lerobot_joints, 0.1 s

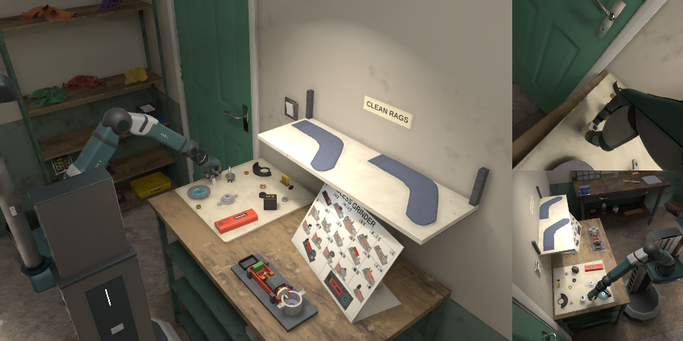R joints 85 37 97 9 2, 137 -624 39, 2 1 -100, 7 -100 0, 4, tips 15 33 124, 16 60 125, 7 44 71. Torso joints 577. Base. Camera -1351 174 1139, 69 -48 -54, -59 -81 -2
{"j1.pos": 84.5, "j2.pos": 37.2, "j3.pos": 97.0, "j4.pos": 9.0, "j5.pos": 2.2, "grip.pos": 4, "thumb_x.pos": 15.4, "thumb_y.pos": 32.9, "thumb_z.pos": 124.0, "index_x.pos": 15.8, "index_y.pos": 59.5, "index_z.pos": 125.4, "middle_x.pos": 6.6, "middle_y.pos": 44.1, "middle_z.pos": 71.4, "t1.pos": 576.7, "forward.pos": 0.0, "left.pos": 0.0, "turn_left.pos": 0.0}

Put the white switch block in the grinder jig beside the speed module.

{"j1.pos": 84.5, "j2.pos": 37.0, "j3.pos": 97.0, "j4.pos": 9.2, "j5.pos": 2.2, "grip.pos": 0, "thumb_x.pos": 15.4, "thumb_y.pos": 41.5, "thumb_z.pos": 122.4, "index_x.pos": 16.8, "index_y.pos": 51.7, "index_z.pos": 123.6, "middle_x.pos": 6.6, "middle_y.pos": 44.1, "middle_z.pos": 69.0, "t1.pos": 576.7, "forward.pos": 0.1, "left.pos": 0.0, "turn_left.pos": 0.0}
